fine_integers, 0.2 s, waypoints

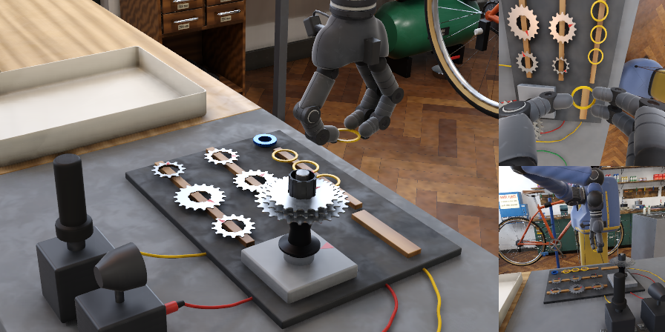R 724 -236 137, 0 1 -100, -100 8 0, 28, tips 0 -25 158, 15 25 160, -15 26 160. Camera 1470 461 630, -56 -68 -47, -78 63 1
72411,-23619,13658,-21268,23077,117,2830,0,-2542,15787,1517,2520,15968,-1517,2556,15950

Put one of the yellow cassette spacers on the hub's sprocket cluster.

77242,-21289,16971,-21289,23126,109,2483,0,-2404,15735,1517,2361,15947,-1517,2413,15921
